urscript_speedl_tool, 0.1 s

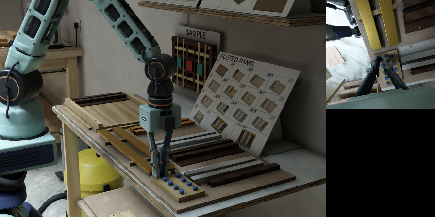R -7 510 1117, 0 100 0, 88 0 48, 10. Base. Camera 1418, 0 29 96, 100 0 0

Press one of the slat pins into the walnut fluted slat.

speedl(in_tool([0.000, 0.000, -0.040, 0.00, 0.00, 0.00]), a=5)
rq_move(255)
set_base([0.000, 0.000, 0.00])
